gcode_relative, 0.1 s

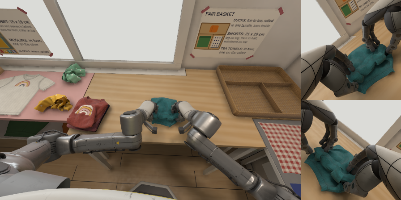R 518 -66 890, 20 17 -97, 89 38 25, 28, tips 15 29 134, 25 73 135, 7 73 135, -11 72 131. L 500 53 890, 23 -14 -96, -95 19 -25, 27, tips 15 -29 134, 25 -73 135, 7 -73 135, -12 -72 131. Base. Head 9 52. Camera 129 11 1494, 61 9 -79, 15 -99 0

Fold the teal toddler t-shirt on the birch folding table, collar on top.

T1 G91 G1 X-2.8 Y0.3 Z0.1 A-0.8 B1.7 C0.0 S18.0
T1 M100 (thumb) 0.1 7.5 -2.1
T1 M100 (index) -0.5 -3.6 -1.7
T1 M100 (middle) 0.7 -2.5 -0.9
T2 G91 G1 X-3.0 Y-0.7 Z-0.5 A0.2 B2.2 C0.0 S26.4
T2 M100 (middle) 0.3 1.5 0.5
